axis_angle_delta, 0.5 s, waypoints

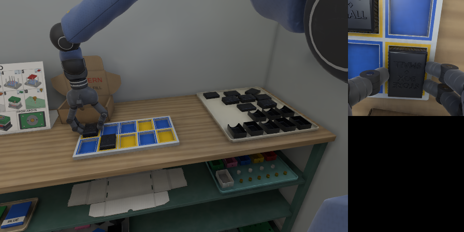R 510 -876 40, 0 0 -100, 100 -4 0, 51, tips 0 -36 176, 15 37 178, -15 37 178. Base. Camera 337 -80 498, -20 -85 -49, -97 24 -2

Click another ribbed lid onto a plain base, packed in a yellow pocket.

position: 0.0 0.1 -0.2; rotation: -0.75 -0.65 0.13 0.1; gripper: 3.6; thumb: 0.0 1.9 -0.5; index: 0.0 -1.6 -0.3; middle: 0.0 -1.5 -0.3
base: 0.0 0.0 0.0
